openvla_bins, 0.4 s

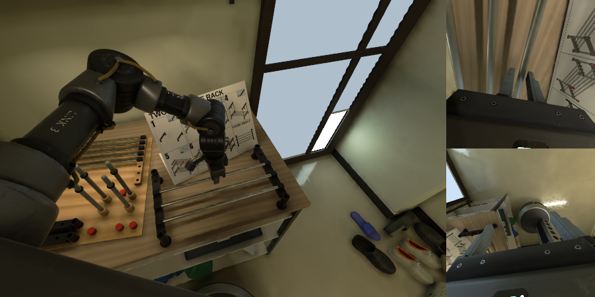R 482 86 337, 0 65 76, 34 71 -61, 110. L -30 108 743, 0 65 76, -30 -72 62, 24. Head 13 49. Camera 705, 0 -65 -76

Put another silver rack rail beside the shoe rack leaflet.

128 128 128 128 128 128 255 89 111 108 128 128 128 55 128 128
